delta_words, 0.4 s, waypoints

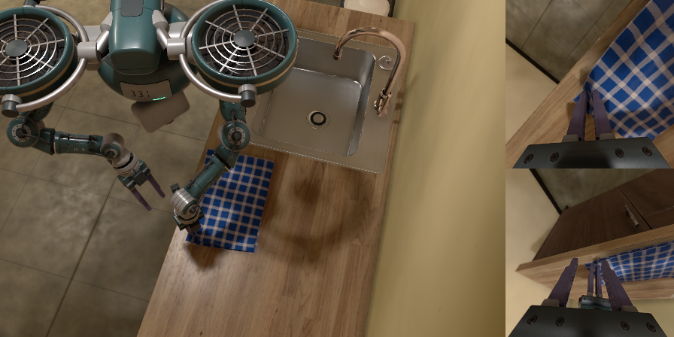R -297 1367 565, 37 87 -33, 67 0 74, 45. L -185 1441 497, 0 100 0, 84 0 55, 11. Camera 1458, 0 90 44, 100 0 0

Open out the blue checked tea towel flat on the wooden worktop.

R right 0 L right 1 down 2 away 2 tipaway 0 close 8
